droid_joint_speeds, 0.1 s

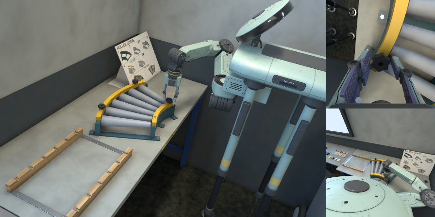R joints 77 111 -64 140 -57 89 146, 494 10 905, 0 0 -100, 98 21 0, 44. Torso joints 577. Base. Camera 73 1287 1668, 28 -80 -53, -90 -41 14

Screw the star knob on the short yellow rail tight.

[-0.24, -0.46, 0.12, 0.00, -0.16, 0.44, -1.92, 0.64, 0.000, 0.000, 0.000, 0.00]
